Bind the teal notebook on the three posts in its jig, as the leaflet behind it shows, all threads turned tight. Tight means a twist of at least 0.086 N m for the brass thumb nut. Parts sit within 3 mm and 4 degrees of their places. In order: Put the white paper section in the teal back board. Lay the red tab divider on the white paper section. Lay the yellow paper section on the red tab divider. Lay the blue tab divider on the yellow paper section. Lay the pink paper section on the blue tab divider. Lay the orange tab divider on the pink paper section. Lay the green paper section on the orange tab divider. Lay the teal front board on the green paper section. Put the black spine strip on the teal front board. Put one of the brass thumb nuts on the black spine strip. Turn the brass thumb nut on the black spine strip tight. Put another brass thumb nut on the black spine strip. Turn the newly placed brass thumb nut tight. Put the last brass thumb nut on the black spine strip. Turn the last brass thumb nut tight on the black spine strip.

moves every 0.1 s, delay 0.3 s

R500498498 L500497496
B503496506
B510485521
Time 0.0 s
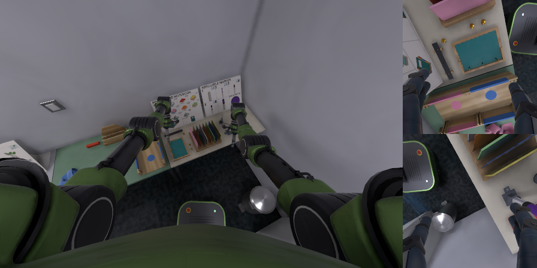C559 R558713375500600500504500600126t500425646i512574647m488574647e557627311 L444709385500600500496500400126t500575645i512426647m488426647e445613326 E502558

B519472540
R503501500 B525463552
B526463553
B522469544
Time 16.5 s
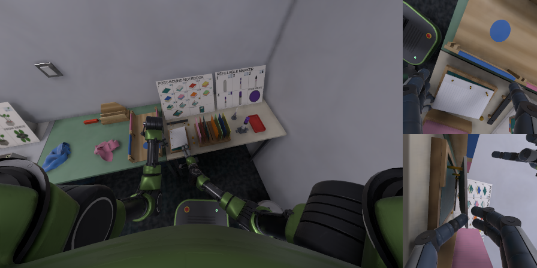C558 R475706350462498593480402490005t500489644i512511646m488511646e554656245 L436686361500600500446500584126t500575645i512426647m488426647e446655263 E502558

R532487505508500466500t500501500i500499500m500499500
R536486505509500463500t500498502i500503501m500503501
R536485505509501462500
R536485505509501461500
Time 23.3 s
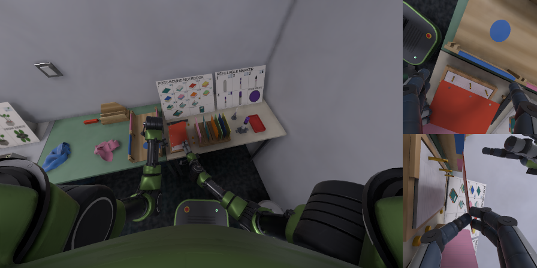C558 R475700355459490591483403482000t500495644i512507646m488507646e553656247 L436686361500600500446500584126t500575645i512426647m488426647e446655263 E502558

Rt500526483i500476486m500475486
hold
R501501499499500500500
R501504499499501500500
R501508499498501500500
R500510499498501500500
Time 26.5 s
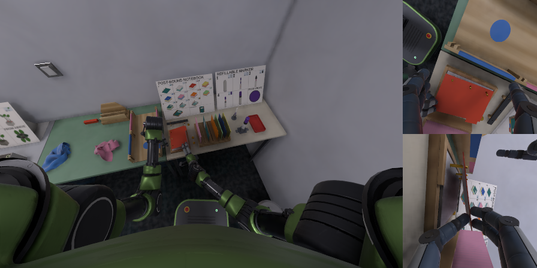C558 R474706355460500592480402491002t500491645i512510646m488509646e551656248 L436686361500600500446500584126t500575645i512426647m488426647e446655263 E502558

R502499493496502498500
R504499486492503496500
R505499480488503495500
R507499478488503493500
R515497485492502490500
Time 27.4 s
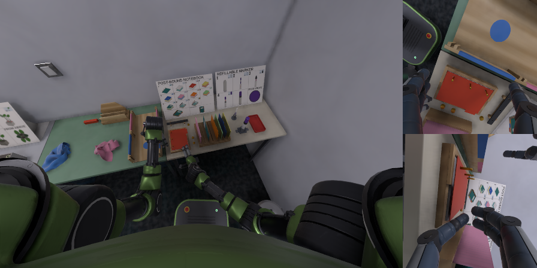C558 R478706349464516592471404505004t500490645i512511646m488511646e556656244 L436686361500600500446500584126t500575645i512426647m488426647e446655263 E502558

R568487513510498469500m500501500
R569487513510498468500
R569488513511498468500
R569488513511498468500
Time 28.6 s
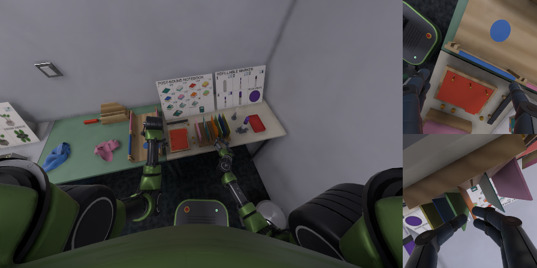C558 R538696361476519595405473481008t500487645i512512646m488512646e562654226 L436686361500600500446500584126t500575645i512426647m488426647e446655263 E502558

hold
hold
R502499499
R501499499
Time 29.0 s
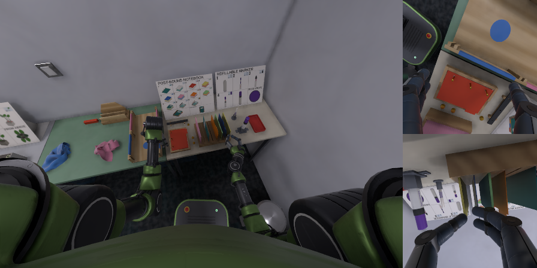C558 R553693363478518596403498477008t500487645i512512646m488512646e558654225 L436686361500600500446500584126t500575645i512426647m488426647e446655263 E502558

hold
R499500504
R497501513501501499500
R496502518
R496502519
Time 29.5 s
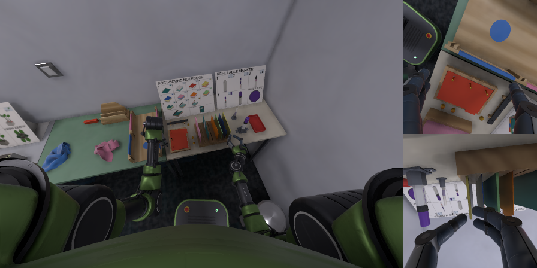C558 R554693364478518596403500478008t500487645i512512646m488512646e558654225 L436686361500600500446500584126t500575645i512426647m488426647e446655263 E502558

R497502516
R497502513
R498501509
R498501505
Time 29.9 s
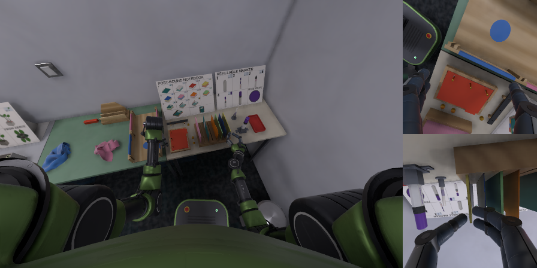C558 R553694369479517596402501478008t500487645i512512646m488512646e558655231 L436687361500600500446500584126t500575645i512426647m488426647e446655263 E502558

hold
hold
Rt500503500i500496500m500496500
Rt500503501
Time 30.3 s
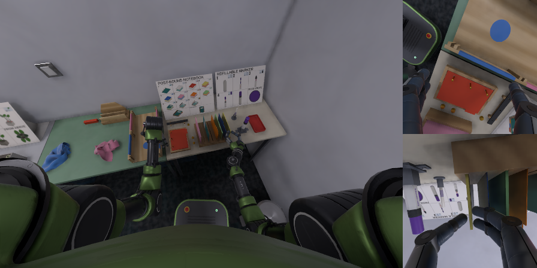C558 R552695372479517596402501479008t500487645i512512646m488512646e558656234 L436686361500600500446500584126t500575645i512426647m488426647e446655263 E502558

Rt500503500i500496500m500496500
Rt500504500i500496500m500496500
Rt500499500i500501500m500496500
Rt500506497i500496498m500496498
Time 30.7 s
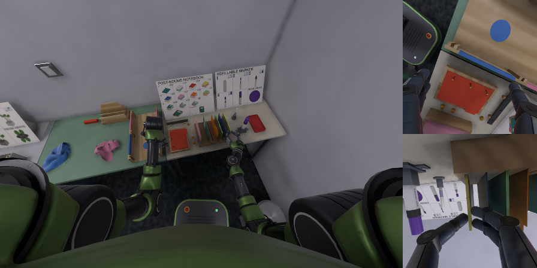C558 R552695372479517596402501479002t500489646i512509647m488509647e558656234 L436686361500600500446500584126t500575645i512426647m488426647e446655263 E502558

Rt500518490i500486493m500487493
Rt500528482i500478488m500480488
Rt500529481i500476487m500477487
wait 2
R501492499t500528483
R501484499
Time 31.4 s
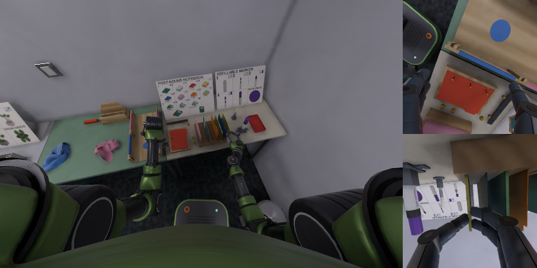C558 R552695372479517596402501478000t500492644i512507645m488507646e558656234 L436686361500600500446500584126t500575645i512426647m488426647e446655263 E502558

R500470499
R500459499
R500445498
R500435498
R500427498
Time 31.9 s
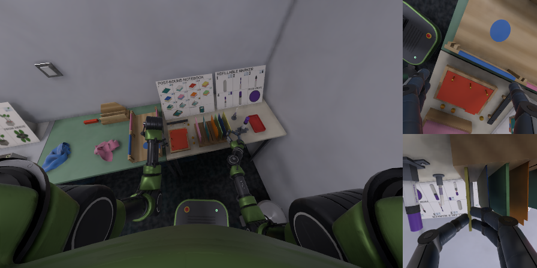C558 R552689372479517596402501478000t500492644i512507645m488507646e558655232 L436686361500600500446500584126t500575645i512426647m488426647e446655263 E502558

R496427498500500502500
R483439495500498508500
R467455492499496516500
R450478488498494524500
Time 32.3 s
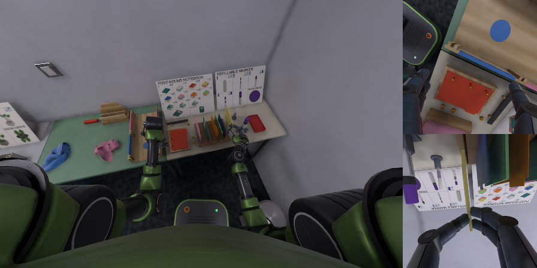C558 R552670372479517596402501479000t500492644i512507645m488507646e558655229 L436686361500600500446500584126t500575645i512426647m488426647e446655263 E502558

R439495486497493529500
R432508485496492532500
R429513484496491533500t500527483m500476486
R429515484496491534500
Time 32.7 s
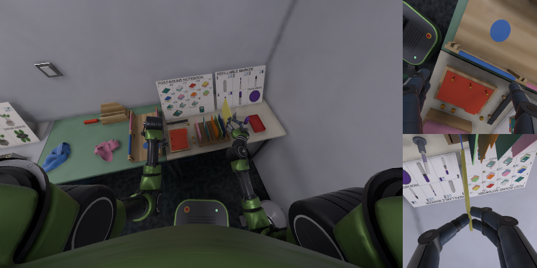C558 R542656370473515595404484476000t500492644i512507646m488507646e560655229 L436686361500600500446500584126t500575645i512426647m488426647e446655263 E502558

R429515484496491534500
R429517484496492534500
R430520484496492534500
R434529485496493533500
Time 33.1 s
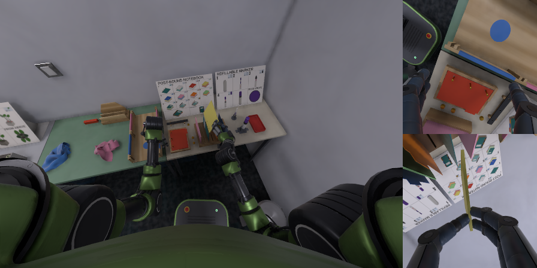C558 R519660366461506592419450469000t500492643i512507646m488507646e562655231 L436686361500600500446500584126t500575645i512426647m488426647e446655263 E502558

R440538486496494532500
R448550487495496529500
R455557489495498527500
R460561490494499525500t500526485
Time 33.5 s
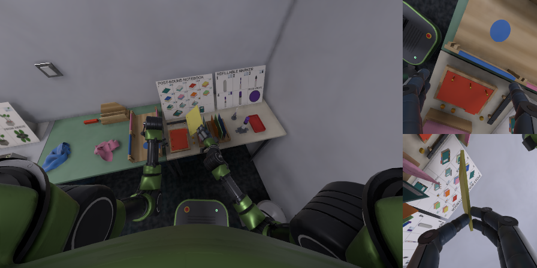C558 R497666361454494589444424466000t500493643i512507646m488507646e562656235 L436686361500600500446500584126t500575645i512426647m488426647e446655263 E502558

R464560491495499523500
R471554491495499518500
R478545493496499513500
R486534495497499509500
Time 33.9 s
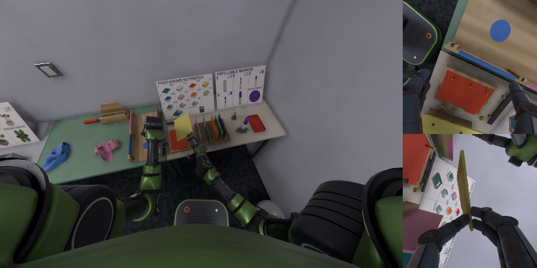C558 R483684358456485589470410470000t500493643i512508646m488507646e558656242 L436686361500600500446500584126t500575645i512426647m488426647e446655263 E502558

R491524496498499506500
R496515497
R498507498
hold
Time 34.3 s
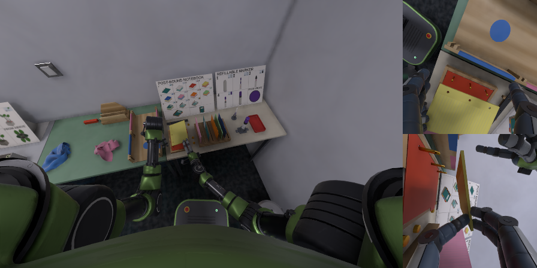C558 R476698356458481589484405473000t500493643i512508646m488507646e553656247 L436686361500600500446500584126t500575645i512426647m488426647e446655263 E502558

hold
hold
R500505499501500500500
R499509498502500499500t500525485i500476486m500475485
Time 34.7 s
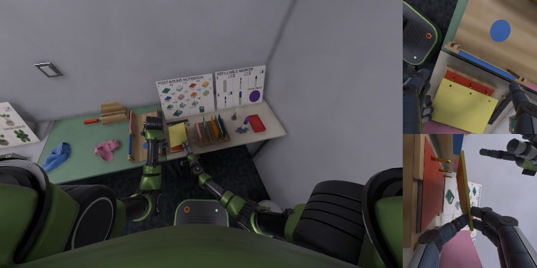C558 R475701356458481589486405474000t500493643i512508646m488507646e552656248 L436686361500600500446500584126t500575645i512426647m488426647e446655263 E502558

R499510498
hold
hold
hold
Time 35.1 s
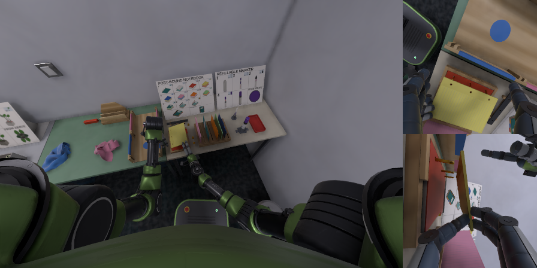C558 R475703356458481589485405472000t500493643i512508646m488507646e551656249 L436686361500600500446500584126t500575645i512426647m488426647e446655263 E502558

hold
R500501498
R500503498500501500500
R500504498499501500500
R500505499
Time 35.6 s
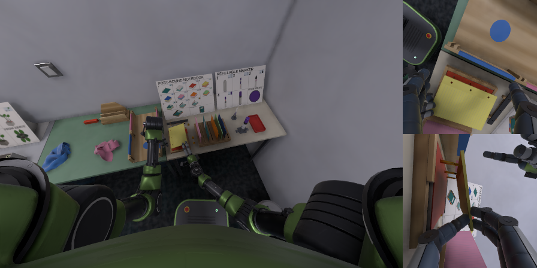C558 R475704356458481589485405472000t500493643i512508646m488507646e550656249 L436686361500600500446500584126t500575645i512426647m488426647e446655263 E502558

R501504500496500499500
R501503501494500499500
hold
hold
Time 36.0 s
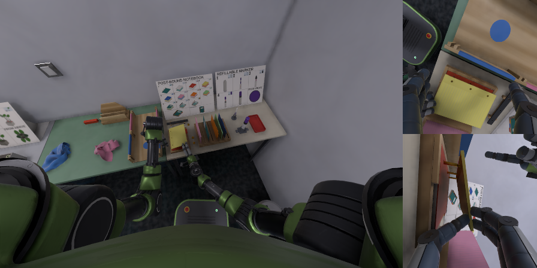C558 R474705355458482589485405474000t500493643i512508646m488507646e550656250 L436686361500600500446500584126t500575645i512426647m488426647e446655263 E502558

hold
R500499499
hold
Rt500524486i500475486m500474484
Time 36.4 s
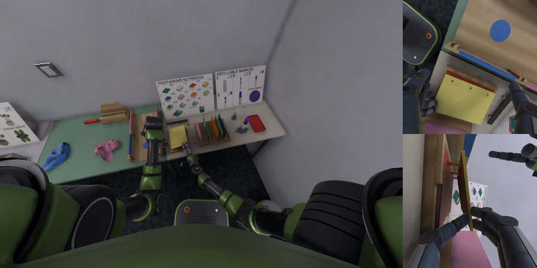C558 R474706356458487590484404478000t500493643i512508646m488507646e550656249 L436686361500600500446500584126t500575645i512426647m488426647e446655263 E502558

Rt500513494i500487494m500486493
Rt500501500i500499500m500499500
Rt500499500i500501500m500501500
Rt500498500i500502500m500502500
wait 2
R501499496498501499500
R503499489494502497500t500500499
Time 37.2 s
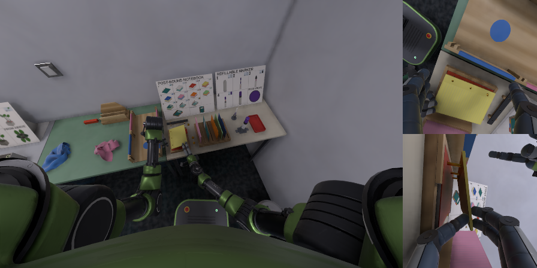C558 R474706356458487590484404478003t500490644i512510647m488510646e550656249 L436686361500600500446500584126t500575645i512426647m488426647e446655263 E502558

R504499482489503495500
R505499477487503494500t500501499
R511498480489503491500t500499501i500498499m500499499
R522496490495502487500t500502500i500496498m500496498
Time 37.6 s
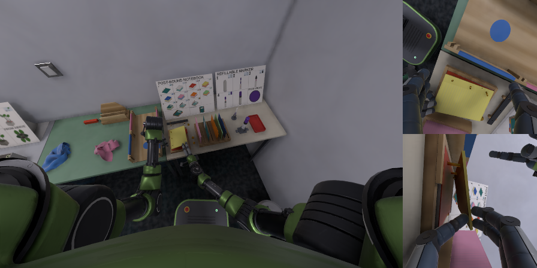C558 R475706354459490591482403482004t500489644i512510646m488510646e552656247 L436687361500600500446500584126t500575645i512426647m488426647e446655263 E502558

R538493500501501479500
R554490508505500472500t500498502i500502501m500503501
R565487512508500466500t500499501i500501501m500501501
R570486513509501464500t500498502i500504502m500504502
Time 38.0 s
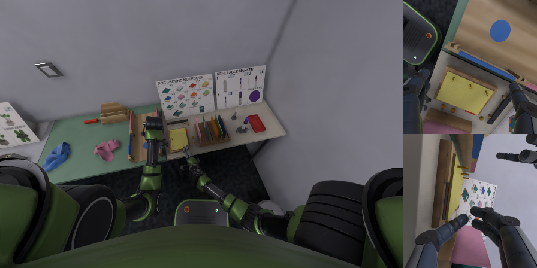C558 R479706349462504592472404492001t500490644i512508645m488508645e557656243 L436686361500600500446500584126t500575645i512426647m488426647e446655263 E502558

R572485513509501462500t500499501i500502501
R572485513510501462500
R572486513510501462500
R572486514510501462500
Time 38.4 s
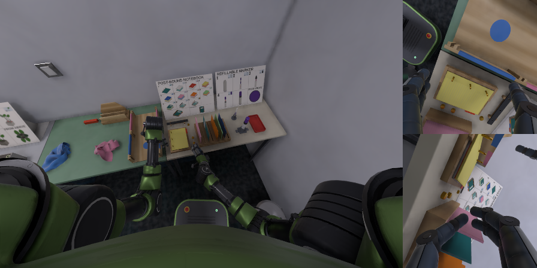C558 R498702353464511593440421486004t500488645i512510646m488510646e563656236 L436686361500600500446500584126t500575645i512426647m488426647e446655263 E502558

R572486514510502462500
R572486514510502461500
R567487512509502464500
R559489510508501468500
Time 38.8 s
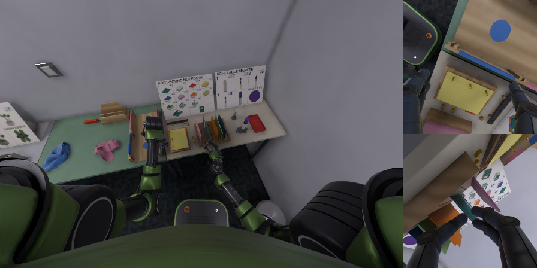C558 R521698357469516594414454479006t500488646i512511647m488511647e564655229 L436686361500600500446500584126t500575645i512426647m488426647e446655263 E502558

R543492507506501477500
R526495504504500486500
hold
hold
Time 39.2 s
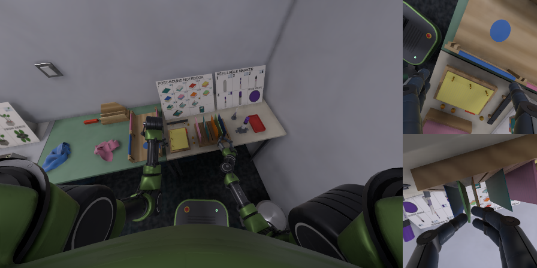C558 R542694361477518596403491478006t500488646i512511647m488511647e561654226 L436686361500600500446500584126t500575645i512426647m488426647e446655263 E502558

hold
hold
hold
hold
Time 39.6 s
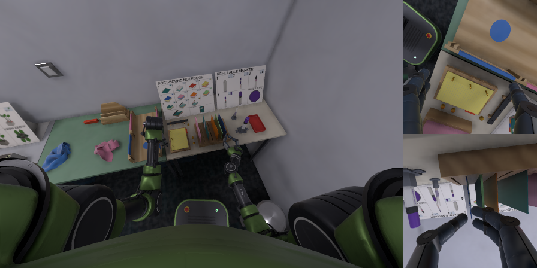C558 R546693362478518596403500478006t500488646i512511647m488511647e561654225 L436686361500600500446500584126t500575645i512426647m488426647e446655263 E502558

R500499500
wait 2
R498500509
R496501517500501500500
R495502521
R495503519
R496502515
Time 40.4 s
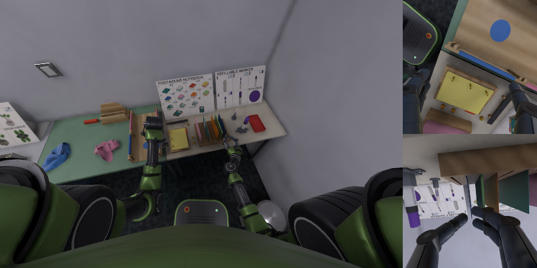C558 R546693363478517596403500478006t500488646i512511647m488511647e560655228 L436686361500600500446500584126t500575645i512426647m488426647e446655263 E502558

R497502512
R498501507
R499500504
hold
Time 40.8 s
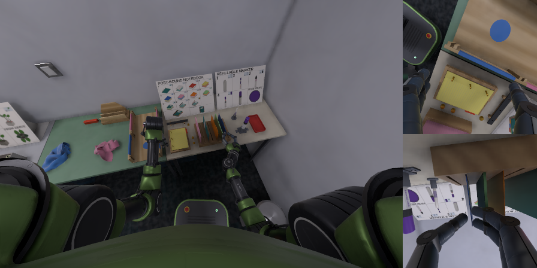C558 R545694369479517596402500479006t500488646i512511647m488511647e559656233 L436686361500600500446500584126t500575645i512426647m488426647e446655263 E502558

Rt500505500i500496500m500496500
Ri500495500m500495500
Rt500506500i500495500m500495500
Rt500505497i500496498m500496498
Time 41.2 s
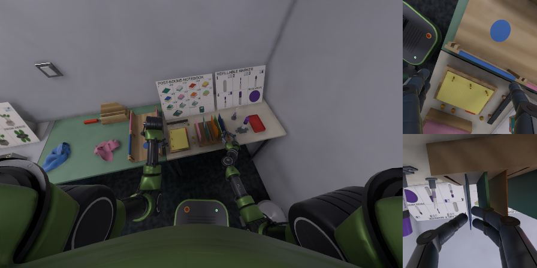C558 R544694371479517596402500478005t500488646i512511647m488510647e558656235 L436686361500600500446500584126t500575645i512426647m488426647e446655263 E502558

Rt500517490i500487493m500488493
Rt500527482i500479488m500479488
Rt500529480i500477487m500477487
Rt500528481i500477487
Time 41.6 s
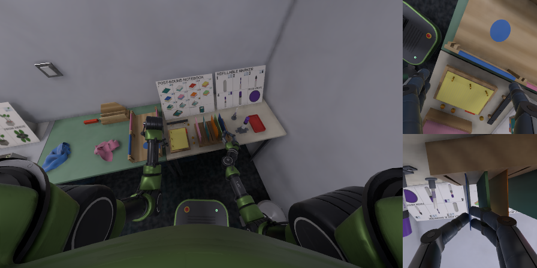C558 R544694371479518596402500479000t500492645i512507647m488507646e558656235 L436686361500600500446500584126t500575645i512426647m488426647e446655263 E502558

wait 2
R500493499t500527482
R500485499
R500473499
R500462499
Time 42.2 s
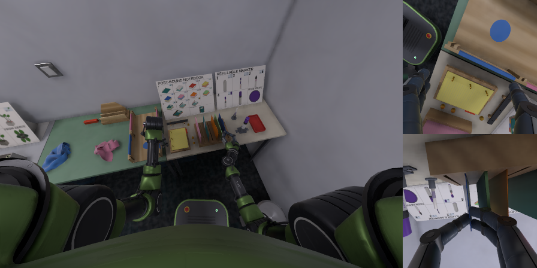C558 R544694371479518596402500478000t500494644i512506646m488506646e558656234 L436686361500600500446500584126t500575645i512426647m488426647e446655263 E502558

R500449499
R500438499
R500431499
R498429498
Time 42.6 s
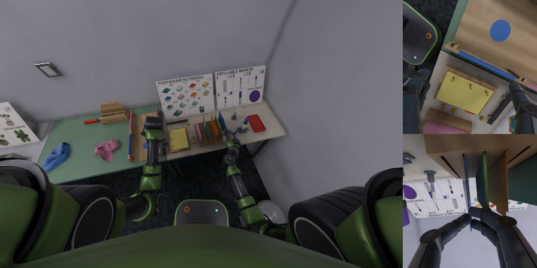C558 R544684371479518596402500479000t500494644i512506646m488506646e559655232 L436686361500600500446500584126t500575645i512426647m488426647e446655263 E502558

R488437496500499506500
R475449493499498513500
R459472490497497522500
R446492487496496528500
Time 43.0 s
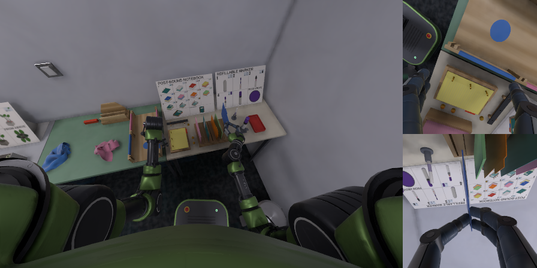C558 R544663371479518596402499479000t500494644i512506646m488506646e560655230 L436686361500600500446500584126t500575645i512426647m488426647e446655263 E502558

R438507485495495533500
R434513484495495535500
R433515484494494536500
R433516484494494536500
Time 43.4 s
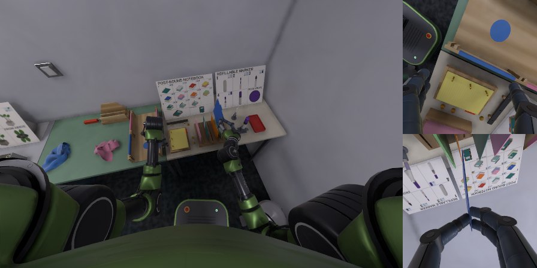C558 R529657368471514595407472476000t500494644i512506646m488506646e561655232 L436686361500600500446500584126t500575645i512426647m488426647e446655263 E502558

R434518484494494535500
R435522484494495535500
R440531485494496533500t500526483i500476486m500476486
R446541487494497531500
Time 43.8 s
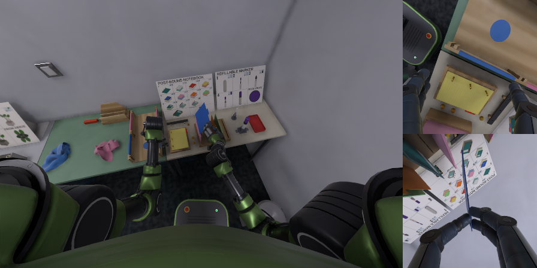C558 R508662363462506592426438474000t500494644i512506646m488506646e562656235 L436686361500600500446500584126t500575645i512426647m488426647e446655263 E502558

R453551488494498528500
R458557490495498526500
R463559491495499523500
R468558491495499521500
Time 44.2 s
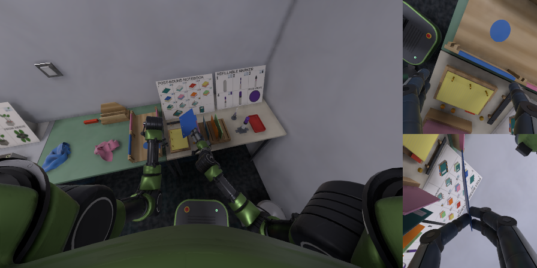C558 R489673360459497591453415476000t500494644i512506646m488506646e560656239 L436686361500600500446500584126t500575645i512426647m488426647e446655263 E502558

R474550492496499517500
R480542493496499512500
R487532495497499508500
R491523497498499505500
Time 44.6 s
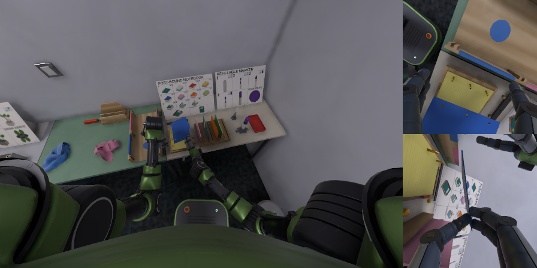C558 R478691357460491591475405480000t500494644i512506646m488506646e556656244 L436686361500600500446500584126t500575645i512426647m488426647e446655263 E502558

R496514498
hold
R500502499
hold
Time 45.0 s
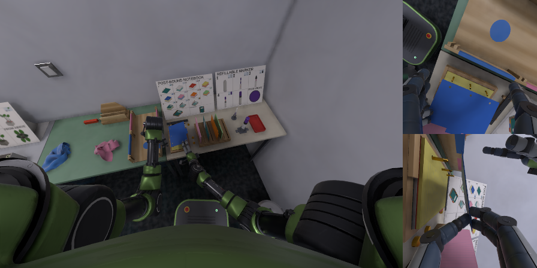C558 R475699356460490591482403482000t500494644i512506646m488506646e552656247 L436686361500600500446500584126t500575645i512426647m488426647e446655263 E502558

hold
hold
R500503499
R500506499499500500500
R500509498
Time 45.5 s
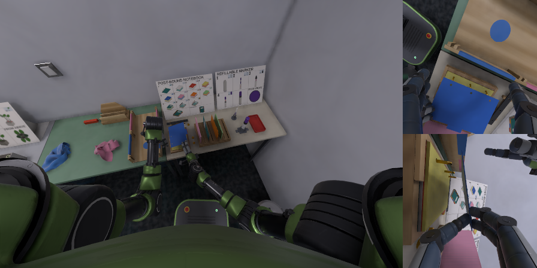C558 R474700356460491591482403482000t500494644i512506646m488506646e552656247 L436686361500600500446500584126t500575645i512426647m488426647e446655263 E502558

R501509498499501501500
R501507498
hold
R500501499500500500500
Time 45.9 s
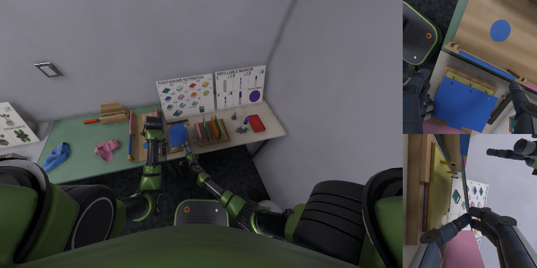C558 R474703356460491591482403483000t500494644i512506646m488506646e552656248 L436686361500600500446500584126t500575645i512426647m488426647e446655263 E502558

hold
hold
hold
R501501499
R501503499
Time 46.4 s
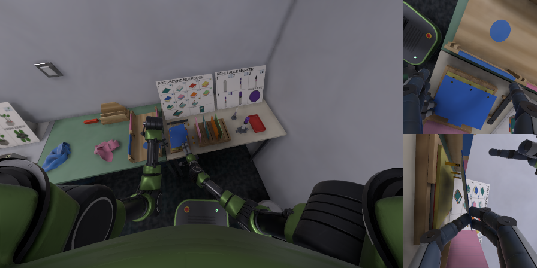C558 R474704356460491591483403483000t500494644i512506646m488506646e551656248 L436686361500600500446500584126t500575645i512426647m488426647e446655263 E502558

R501504499499500499500
R500504499498500499500
R500503500496500499500t500525484
R500502500495500499500
R500501500495500499500
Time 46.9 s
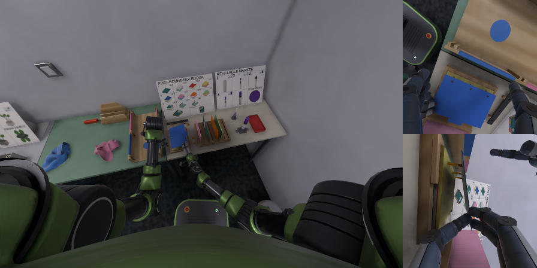C558 R474705356460493591482403484000t500494644i512506646m488506646e551656248 L436686361500600500446500584126t500575645i512426647m488426647e446655263 E502558

hold
hold
hold
hold
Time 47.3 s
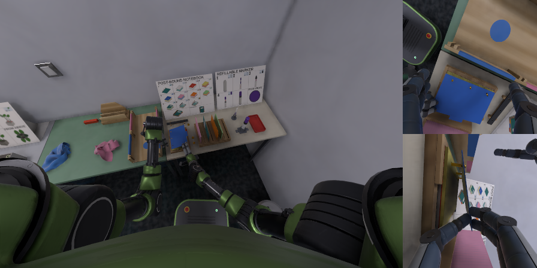C558 R474706356460497592481402489000t500494644i512506646m488506646e551656248 L436686361500600500446500584126t500575645i512426647m488426647e446655263 E502558

Rt500520489i500481490m500481490
Rt500507497i500493497m500493497
Rt500499500i500501500m500501500
Rt500498500i500502500m500502500
Rt500497500i500503500m500503500
hold
